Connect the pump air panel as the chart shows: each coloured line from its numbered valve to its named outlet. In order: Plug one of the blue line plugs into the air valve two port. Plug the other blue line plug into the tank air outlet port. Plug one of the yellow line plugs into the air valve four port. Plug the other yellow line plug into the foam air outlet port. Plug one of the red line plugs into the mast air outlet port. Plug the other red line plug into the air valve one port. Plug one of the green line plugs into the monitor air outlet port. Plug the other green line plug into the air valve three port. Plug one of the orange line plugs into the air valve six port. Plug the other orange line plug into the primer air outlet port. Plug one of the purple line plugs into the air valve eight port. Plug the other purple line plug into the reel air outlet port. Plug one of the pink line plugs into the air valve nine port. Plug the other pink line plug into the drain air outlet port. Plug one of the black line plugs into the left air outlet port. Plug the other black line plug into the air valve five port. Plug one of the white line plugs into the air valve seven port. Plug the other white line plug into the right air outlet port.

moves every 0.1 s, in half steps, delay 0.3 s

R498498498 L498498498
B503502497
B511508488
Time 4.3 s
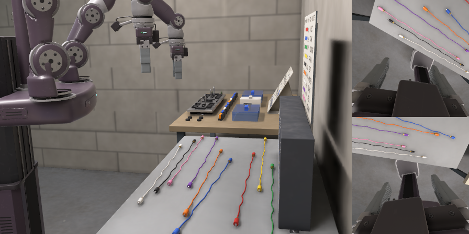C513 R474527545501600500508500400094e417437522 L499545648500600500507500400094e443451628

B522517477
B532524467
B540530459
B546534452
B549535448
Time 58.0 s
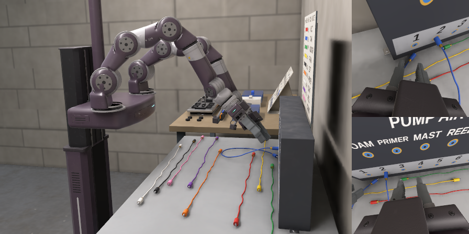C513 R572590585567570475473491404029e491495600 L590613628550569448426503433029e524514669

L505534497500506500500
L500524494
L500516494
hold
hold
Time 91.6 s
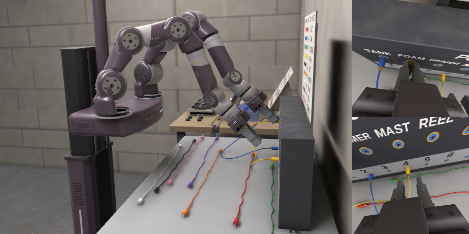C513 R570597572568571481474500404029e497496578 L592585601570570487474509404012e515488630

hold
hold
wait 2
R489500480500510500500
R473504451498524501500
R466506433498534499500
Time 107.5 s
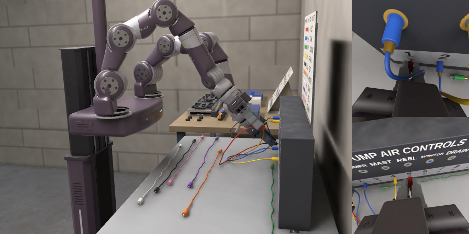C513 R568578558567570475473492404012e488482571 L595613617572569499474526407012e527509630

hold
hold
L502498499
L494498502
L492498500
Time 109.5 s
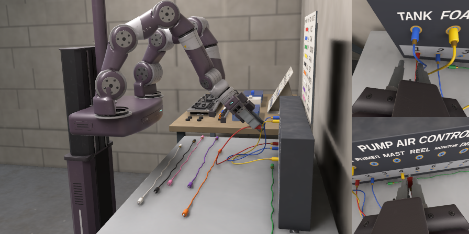C513 R568580568567570475474491404012e489483576 L584595623573568498474526407029e518494635

L485470512
hold
hold
hold
hold
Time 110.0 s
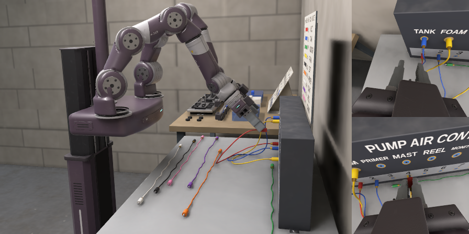C513 R574584573567570476474492404012e495488579 L579581629573568499474526407029e507480642

hold
R498498499 L496496499
hold
hold
hold
R518496497
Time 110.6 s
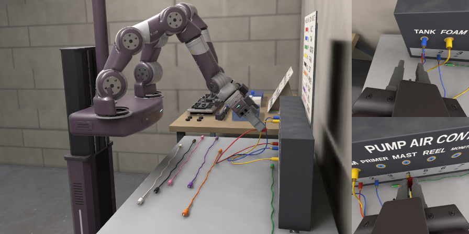C513 R574584572567570476474492404012e495488579 L579581628573568499474526407029e507480642

R536496497
R536496495
R528498495
R521496494
R517496495
R515496494
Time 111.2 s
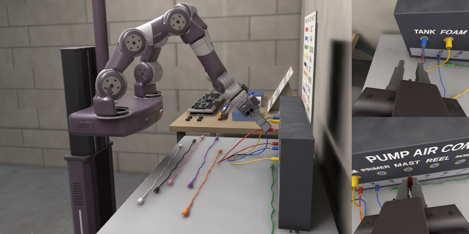C513 R580584572567570476474491404012e498490579 L579581628573568499474526407029e507480642

R517496495
R519496495
R519496495
hold
hold
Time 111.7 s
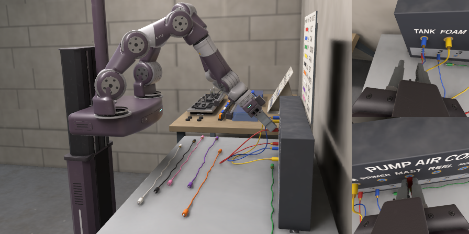C513 R583584571566571476474492404012e500491578 L579580628573568499474526407029e507480642

R505496497
R498496499
R496498499
hold
hold
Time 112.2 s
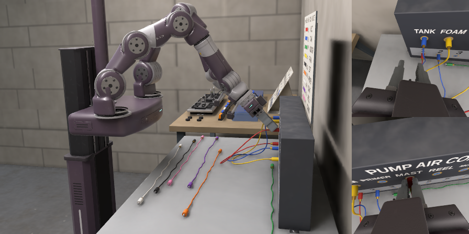C513 R584584570566571476474492404012e501491578 L579581629573568499474526407029e507480642

hold
R496498499
R496498499500500500518
hold
hold
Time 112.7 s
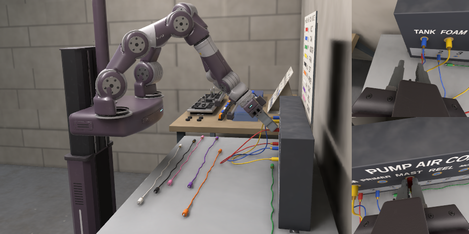C513 R584584570567570476474492404012e500491578 L579581628573568499474526407029e507480642

hold
R479488499 L498496501
R446468498 L498490501
R424460485 L496486499
R419466461 L496484499
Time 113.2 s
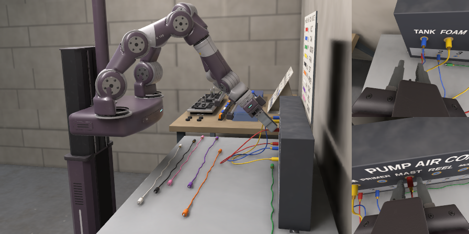C513 R583584570567570476474492404030e500491578 L579581628573568499474526407029e507480642

R432478437e445474465 L498486499e500496500
R448488421 L499486498e501488502
R458492412e481494474 L500486500e495492503
R459490409 L500486500
R456490412 L498488501
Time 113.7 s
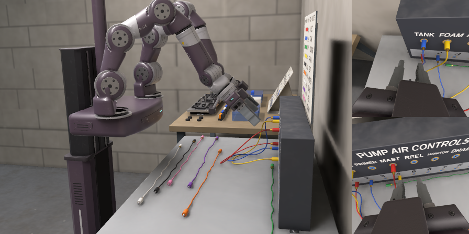C513 R566576561567570476474492404030e486481573 L579578628573569499474526407029e506478643

R454492411 L496486501
R461494432 L496488501
R481496466
hold
R500500500
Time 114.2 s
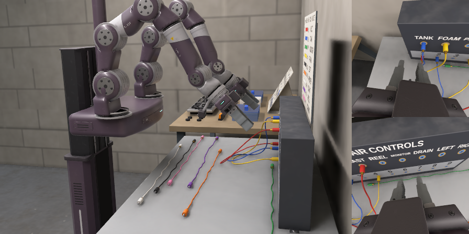C513 R555574537567570476474492404030e476478561 L579574628573568499474526407029e504476644

L499498502
hold
hold
L496498501
hold
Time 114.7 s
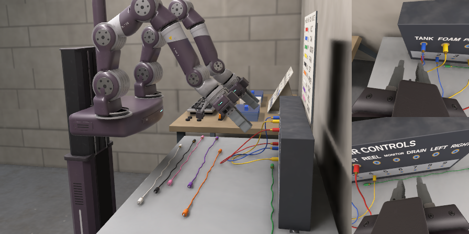C513 R554574535567570476474491404030e475478560 L579574628573568499474526407029e504475644

hold
B500499500
B499492500
B497478500
B495464501
B493452501
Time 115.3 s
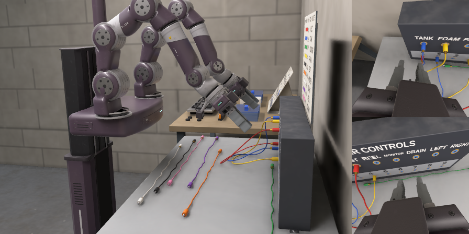C513 R554574535567570475474491404030e475478560 L579574628573568499474526407029e503475644

B492446500
L497496497 B492445500
B492449501
B494458501
B496471500
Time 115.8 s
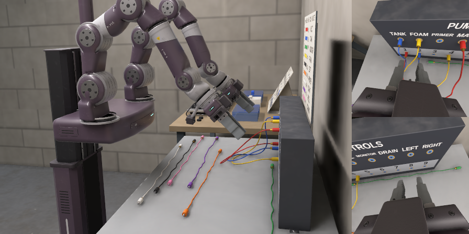C513 R544574513567570476474492404030e466478541 L569574606573568499474526407029e495475625

B498486500
hold
hold
hold
hold
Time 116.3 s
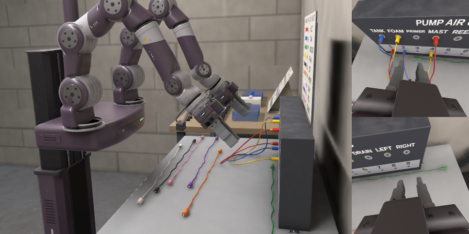C513 R537574498567570476474492404030e459478523 L563574591573568500475526407029e487475608

hold
hold
hold
hold
R505514478500516500507 L489504490496490501500
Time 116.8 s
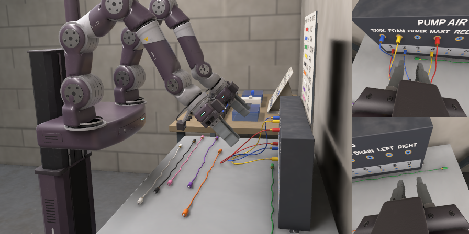C513 R538574499567570476474491404030e459478523 L563574592573568499475526407029e487475608

R508528452502530499500 L477508477494478502500
R508536442502536499500 L474510472494474502500
R506538443502538499500 L474510472492474500500
R506534445501538498500 L473510474492474500500
R503532448499538498500 L473510474492474500500
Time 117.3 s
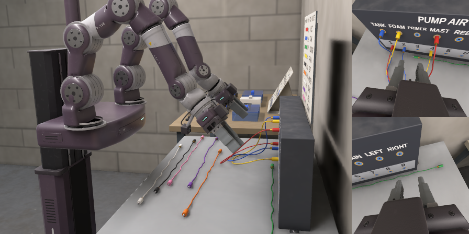C513 R539578493563571467461493408037e463480522 L560575589572569505485523404029e487475605

R499534449499538498500 L473510474492474500500
R495536450499538498500 L473510476492474500500
R493536448501538498500 L473510476491474498500
R489534451501536498500 L473510474493474498500
R491532451499536498500 L473510474493474498500
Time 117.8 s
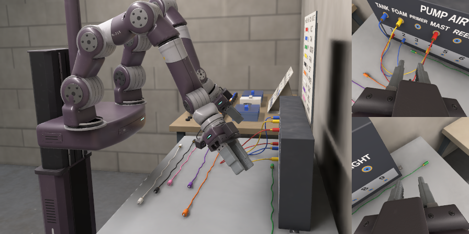C513 R541588478549571449432495427037e476488518 L553578582569570517509516402029e486477595

R495534450499538498500 L473510474491474498500
R505534447499538498500 L475512476491474498500
R513534447499538498500 L473512476493474498500
R521536445499538496500 L473512474493474498500
R525538444499536496500 L473516474493474498500
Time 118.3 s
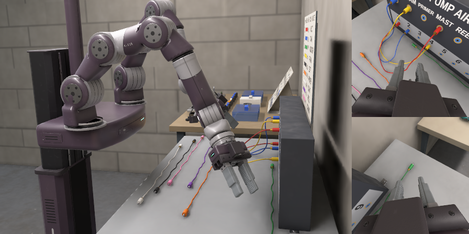C513 R540598463530571436411497455037e485498513 L546581575565570529533508406029e484481586

R527544443499536498500 L471522477493476498500
R526546448499534498500 L474524478495476495500
R517530469499520498500 L484514486497484497500
R506510490499506498500 L493504498
L495498505498500501500
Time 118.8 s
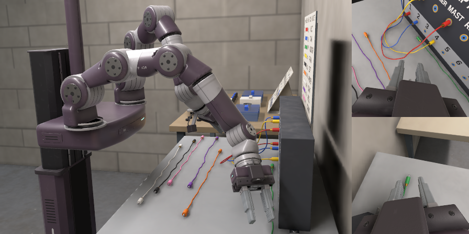C513 R546610448507571430401499488037e496517507 L539586568558571540555501417029e483486577

L497498505
hold
hold
L502500501
R501498502 L502500501
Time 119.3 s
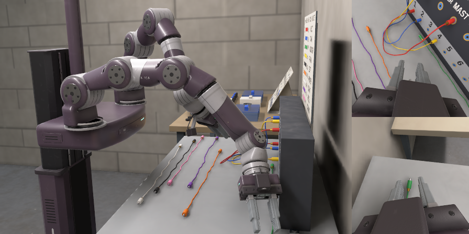C513 R548612445504571430400500494037e498525505 L537588566557571542559500419029e483489574

hold
hold
hold
R506520500498494499493
R514540498498488499500
R509546496 L501498502
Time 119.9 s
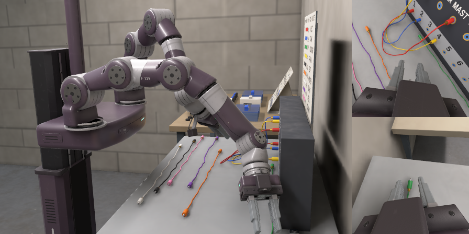C513 R548613445504571430400500494037e498526505 L538588566557571542559500419029e483489574

R503540495499496498500
R499530498
R498518501
hold
R499502502
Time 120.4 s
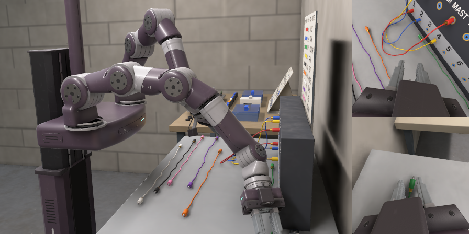C513 R550622444508570429401500488030e498534504 L538588566557571542559500419029e483489574

hold
hold
R499502502501500502471
hold
hold
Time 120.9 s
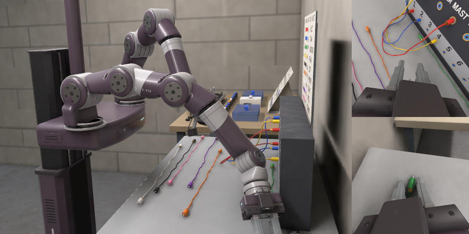C513 R551624443509570429401501488029e499537503 L538588566557571542559500419029e484489574

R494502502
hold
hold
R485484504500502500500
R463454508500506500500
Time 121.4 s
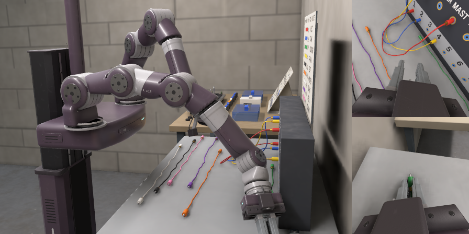C513 R551624444509570429401500488012e499537504 L538588566557571542559500419029e484489574

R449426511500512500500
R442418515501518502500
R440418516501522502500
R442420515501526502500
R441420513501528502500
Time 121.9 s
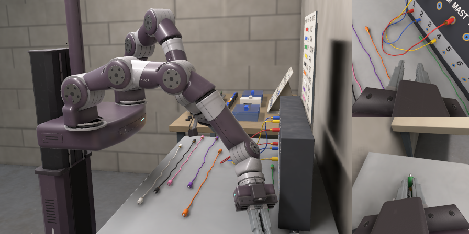C513 R545617445507570429400501491013e497525504 L538588566557571542559500419029e483489574

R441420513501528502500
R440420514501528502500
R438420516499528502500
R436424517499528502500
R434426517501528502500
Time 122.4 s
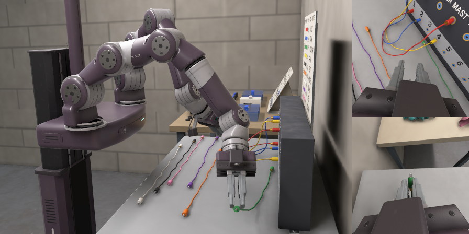C513 R529596448491571430401501513012e490505507 L538588566557571542559500419029e484489574

R428432519501530502500
R421444521501530502500
R413456523501530502500
R410466526501530502500
R406474527501528502500 L502512485
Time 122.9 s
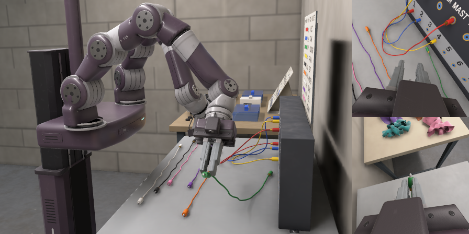C513 R512577452474571434407501537012e480489510 L538588566557571542559500419029e484489574

R404478527501526502500 L512534451
R403480525501528502500 L518548425500498500500
R407482524501528502500 L520554418
R405482525501526502500 L520556418
R406482529500526500500 L518554419498500499500
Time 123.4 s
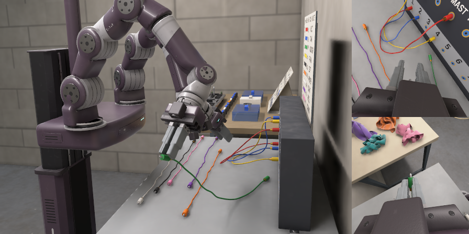C513 R488569459459571443419500559012e469478512 L539591561557571542559500420029e485494570

R404480529500528500500 L517558421
R404480529501528502500 L518562425
R426484524501522502500 L514552443
R464492512 L507526473
hold
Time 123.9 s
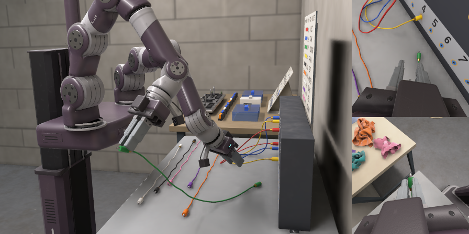C513 R463565465447571455435500576012e456471514 L544607539556570544562501421029e488518557

R499496504
hold
hold
hold
R497498503 L497496503
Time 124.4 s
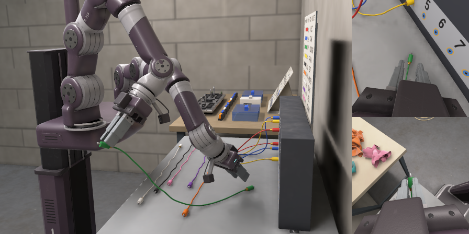C513 R454563467442571460443499582012e451469515 L546614531556571543561500421029e488530554

hold
L497498503500498500500
hold
hold
L524522521500510500500
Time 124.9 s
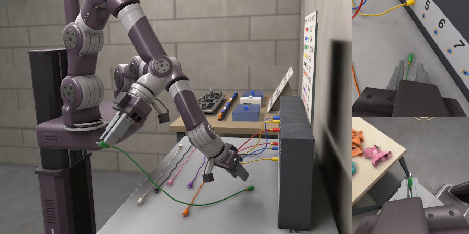C513 R453563467442571460443499582012e451469515 L546613531556571543561500421029e488529554

L546544535500518500500
L537550530498514501500
L516540514
L503530505
L499520504
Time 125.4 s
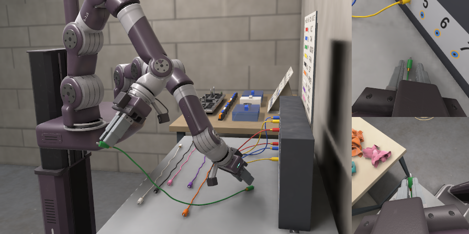C513 R453563467442571460443499582012e451469515 L552620536559571539555500417029e491531556

L499510502
L499502502500500500500
hold
hold
L499500502500500500470
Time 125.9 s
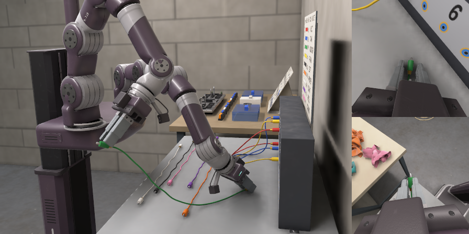C513 R453563467442571460443499582012e451469515 L553626536559571538554500416029e493536556

hold
hold
hold
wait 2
R503498505500498500500 L499496504
R533500522500486500500 L495474505501504502500
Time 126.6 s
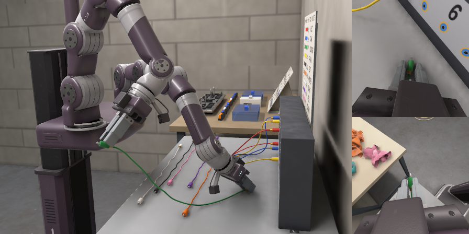C513 R453563467442571460443499582012e451469515 L553626536559571538554500416013e493537556

R562502538500472500500 L491448506501506502500
R568504540500464500500 L492436517502510501500
R561506534502462499500 L498436525505512503500
R555506529502462499500 L505440534507514504500
R553506528502462501500 L510444539507516504500
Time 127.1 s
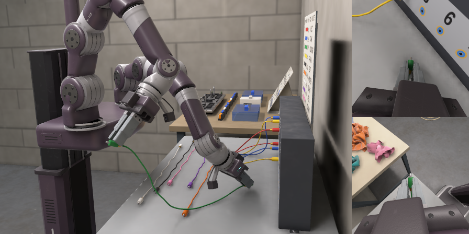C513 R460563471446571454434499575012e453469518 L553621537560571537552501415012e492530557

R553506528502460501500 L515448542507518502500
R553506528502460499500 L516452545509518502500
R555506527502462499500 L516452545509516502500
R555506527500462500500 L517452547509516502500
R553506529500462500500 L516454545507518502500
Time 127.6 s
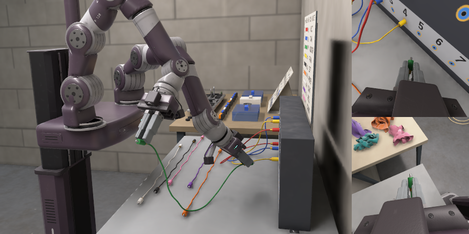C513 R476565479464570439412497548012e457470525 L555606545563571531538506408012e493511564

R553506529500462500500 L516454545507518502500
R553506529502462499500 L517454547509518502500
R553506528502462499500 L517454547509518502500
R553506528501460502500 L516456545509518502500
R553506529501460502500 L518458547508518500500
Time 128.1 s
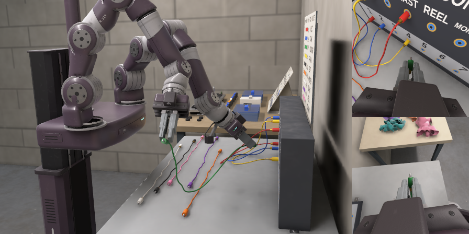C513 R491567486487570430401496515012e459471530 L560593557567570525522514403012e494497574

R555506529500462500500 L519464549508520500500
R555504529500462500500 L517470549510520499500
R553504529500462500500 L517478549510520499500
R553506529500460500500 L517484549508520500500
R553506529500460500500 L517496549508520498500
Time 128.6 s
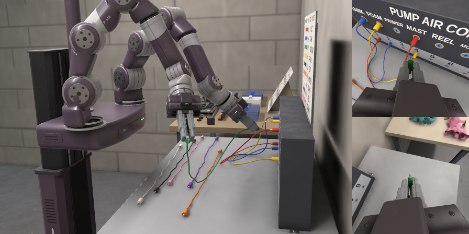C513 R506569494511570430402495479012e461472534 L565582569570569518503522402012e493486586

R553506529500460500500 L517504549508518498500
R553506529500462500500 L518520545508518498500
R551506530500462500500 L516534539508518498500
R551506530500460500500 L516546529506512498500
R551506530500460500500 L515554517504508499500
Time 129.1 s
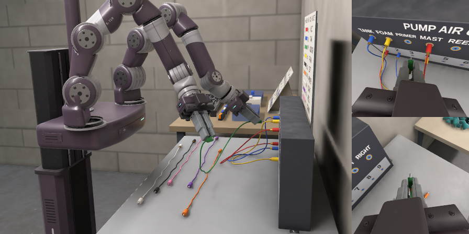C513 R521571501534570438416493446012e463473535 L570580583573568510485530406012e495483597

R551504530502462499500 L512560507
R553506529500462500500 L509562502
R553506529500460500500 L508562498
R555508529500460500500 L508562498500502500500
R568516524500462500500 L510562497
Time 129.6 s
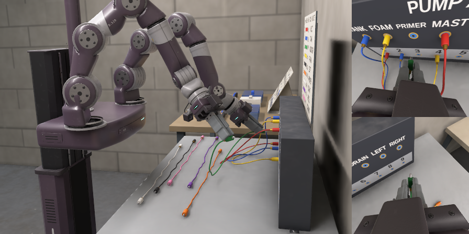C513 R536573510553570453440492421012e466476535 L575593589574567505476534409012e504493600

R575522518500466500500 L507558496
R548516510500478500500 L503536497
R515504502 L499510498
R498494501
hold
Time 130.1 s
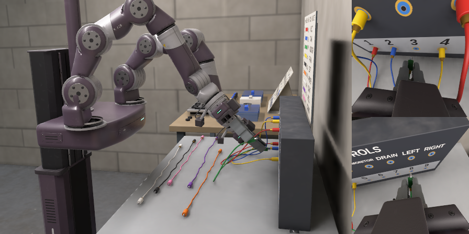C513 R553577516565571473470491405012e473482532 L578611589574567505475534409012e511507597

hold
hold
R501500498 L502500499
R501500498 L501500498
hold
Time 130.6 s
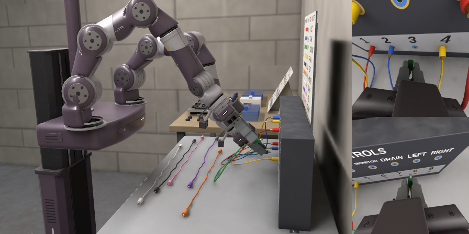C513 R555578517566570475473491404012e474483532 L578612589574567504475534409012e512509597

hold
hold
L509498494
L519498487
L523496486
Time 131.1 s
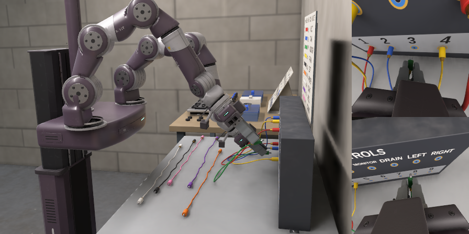C513 R556578516566570475473491404012e474483532 L579612588574567504475534409012e512509596

L520498491
L519496495
L517498495
L515496496
L515496496
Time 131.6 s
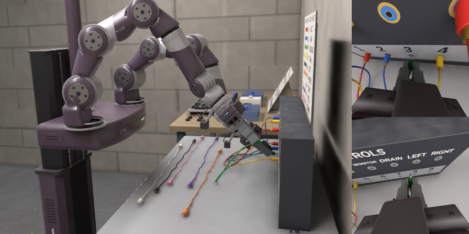C513 R556578516566570475473491404012e474483532 L584613585574567505475534409012e513511596

L517496495
L517498495
L515498496
L510496497
L502496499
